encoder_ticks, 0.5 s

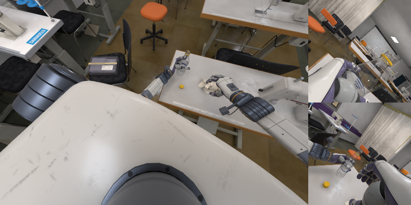R joints 55 56 -82 120 -152 24 -140, 497 -72 212, 28 32 -90, 59 69 43, 50, tips 15 14 124, 21 79 126, 4 79 125, -12 80 122, -27 82 109. L joints 13 -2 0 62 -41 21 125, 675 127 111, 63 -77 0, -77 -63 -6, 83, tips 15 -1 127, 21 -98 127, 4 -100 126, -12 -99 122, -28 -98 106. Torso joints 777. Base. Head 33 69. Camera 97 31 702, 30 20 -93, 55 -84 0
2671,2680,1118,3409,313,2322,451,50,15,14,124,21,79,126,4,79,125,-12,80,122,-27,82,109,2197,2030,2051,2757,1581,2287,3471,83,15,-1,127,21,-98,127,4,-100,126,-12,-99,122,-28,-98,106,777,0,0,2048,2426,2830

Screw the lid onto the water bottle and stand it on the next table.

2672,2681,1117,3409,315,2322,450,51,15,14,124,21,79,126,4,80,125,-13,79,122,-28,82,109,2199,2030,2048,2755,1585,2284,3468,42,16,-27,126,20,-78,127,4,-90,125,-12,-93,122,-28,-94,108,777,0,0,2048,2426,2830
